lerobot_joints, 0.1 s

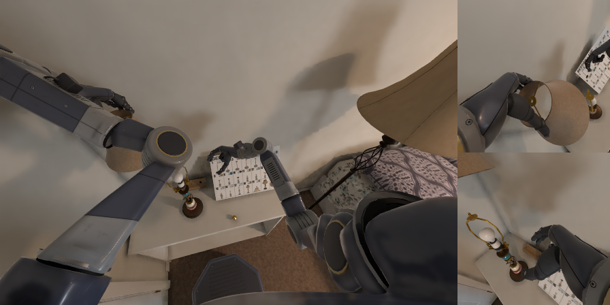R joints 30 24 -37 82 62 -70 -1, 513 -48 361, -24 67 -71, 94 34 0, 70, tips 16 4 125, 24 89 126, 7 89 126, -10 41 66, -22 39 59. L joints -25 88 56 89 -44 -116 -67, 543 228 639, 0 -1 -100, -89 46 -1, 96, tips 15 15 121, 21 -108 123, 4 -108 125, -12 -102 121, -28 -100 104. Torso joints 820. Base. Camera 110 -18 936, 62 -15 -77, -23 -97 0
{"right_j1.pos": 30.2, "right_j2.pos": 24.4, "right_j3.pos": -37.0, "right_j4.pos": 81.7, "right_j5.pos": 61.6, "right_j6.pos": -69.9, "right_j7.pos": -1.1, "right_grip.pos": 73, "right_thumb_x.pos": 15.5, "right_thumb_y.pos": 4.2, "right_thumb_z.pos": 124.7, "right_index_x.pos": 23.6, "right_index_y.pos": 89.4, "right_index_z.pos": 125.5, "right_middle_x.pos": 6.7, "right_middle_y.pos": 89.5, "right_middle_z.pos": 125.8, "right_ring_x.pos": -9.7, "right_ring_y.pos": 40.5, "right_ring_z.pos": 65.7, "right_little_x.pos": -21.6, "right_little_y.pos": 38.6, "right_little_z.pos": 59.3, "left_j1.pos": -25.4, "left_j2.pos": 87.9, "left_j3.pos": 56.1, "left_j4.pos": 89.0, "left_j5.pos": -44.0, "left_j6.pos": -115.9, "left_j7.pos": -67.1, "left_grip.pos": 100, "left_thumb_x.pos": 15.3, "left_thumb_y.pos": 15.0, "left_thumb_z.pos": 121.0, "left_index_x.pos": 20.5, "left_index_y.pos": -108.1, "left_index_z.pos": 123.3, "left_middle_x.pos": 4.4, "left_middle_y.pos": -107.7, "left_middle_z.pos": 125.1, "left_ring_x.pos": -12.4, "left_ring_y.pos": -101.7, "left_ring_z.pos": 121.1, "left_little_x.pos": -27.8, "left_little_y.pos": -100.5, "left_little_z.pos": 104.4, "t1.pos": 820.2, "forward.pos": 0.0, "left.pos": 0.0, "turn_left.pos": 0.0}

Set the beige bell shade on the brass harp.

{"right_j1.pos": 30.2, "right_j2.pos": 24.4, "right_j3.pos": -37.0, "right_j4.pos": 81.5, "right_j5.pos": 61.6, "right_j6.pos": -69.8, "right_j7.pos": -1.2, "right_grip.pos": 73, "right_thumb_x.pos": 15.2, "right_thumb_y.pos": 3.6, "right_thumb_z.pos": 124.3, "right_index_x.pos": 23.6, "right_index_y.pos": 89.6, "right_index_z.pos": 125.4, "right_middle_x.pos": 6.7, "right_middle_y.pos": 89.4, "right_middle_z.pos": 125.8, "right_ring_x.pos": -9.7, "right_ring_y.pos": 40.6, "right_ring_z.pos": 65.8, "right_little_x.pos": -21.4, "right_little_y.pos": 38.7, "right_little_z.pos": 58.9, "left_j1.pos": -35.1, "left_j2.pos": 93.0, "left_j3.pos": 59.1, "left_j4.pos": 92.7, "left_j5.pos": -53.8, "left_j6.pos": -114.3, "left_j7.pos": -70.9, "left_grip.pos": 97, "left_thumb_x.pos": 15.3, "left_thumb_y.pos": 5.2, "left_thumb_z.pos": 124.5, "left_index_x.pos": 20.0, "left_index_y.pos": -104.0, "left_index_z.pos": 125.2, "left_middle_x.pos": 4.9, "left_middle_y.pos": -105.5, "left_middle_z.pos": 125.4, "left_ring_x.pos": -12.4, "left_ring_y.pos": -101.2, "left_ring_z.pos": 121.2, "left_little_x.pos": -27.7, "left_little_y.pos": -100.9, "left_little_z.pos": 104.5, "t1.pos": 820.9, "forward.pos": 0.1, "left.pos": -0.2, "turn_left.pos": 0.0}
